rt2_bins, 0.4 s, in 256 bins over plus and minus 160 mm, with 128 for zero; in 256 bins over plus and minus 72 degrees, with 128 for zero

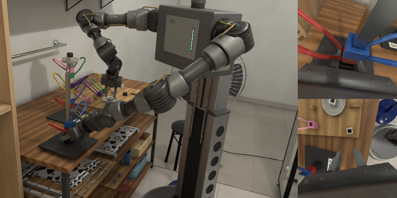R 257 -397 124, -7 -23 -97, -79 60 -8, 37. L 595 -182 43, 38 -69 -61, -87 -49 1, 34. Base. Camera 1026 981 703, -57 -75 -35, -81 58 8

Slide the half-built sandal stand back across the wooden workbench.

0 128 128 128 128 128 128 169 148 125 122 128 128 128 199 128 128 128
